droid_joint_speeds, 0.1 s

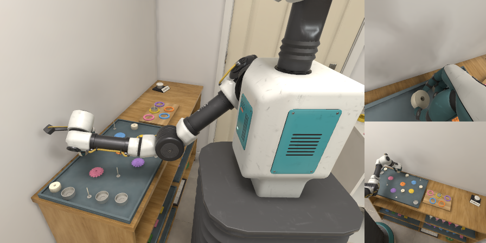R joints 42 -4 58 -38 -81 71, 628 -284 74, 8 0 -100, 39 -92 3, 20, tips 15 22 125, 15 69 125, 7 44 66, -10 41 59, -22 41 54. Torso joints 358. Base. Camera 234 415 650, -3 -85 -52, -100 1 4

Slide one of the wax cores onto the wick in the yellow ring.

[-0.25, 0.38, 0.62, 0.35, -0.26, -0.22, 0.95, 0.000, 0.000, 0.000, 0.000, 0.000, 0.000, 0.000, 0.000, 0.000, 0.000, 0.000, 0.000, 0.000, 0.000, 0.000, 0.000, 0.000, 0.000, 0.00]
